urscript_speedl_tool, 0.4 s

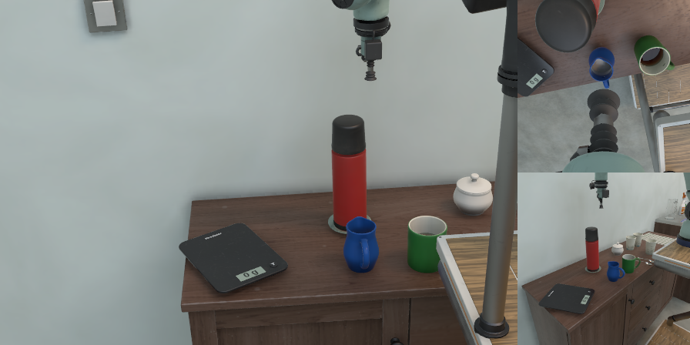R 194 571 1449, 0 100 0, 100 0 2, 40. Camera 947, -3 47 88, 100 6 0

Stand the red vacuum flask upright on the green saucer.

speedl(in_tool([-0.007, 0.005, -0.006, 0.00, 0.00, 0.00]), a=5)
rq_move(0)
